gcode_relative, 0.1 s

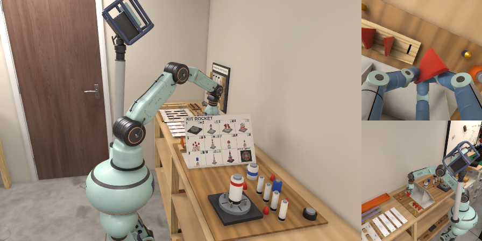R 517 326 1032, -1 16 -99, 99 -13 -4, 1, tips 0 -10 144, 5 5 142, -5 5 142. Base. Camera -28 -1072 1595, 23 91 -34, 97 -23 2

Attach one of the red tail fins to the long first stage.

G91 G1 X12.4 Y-3.8 Z24.0 A0.9 B1.6 C-1.8 S12.1
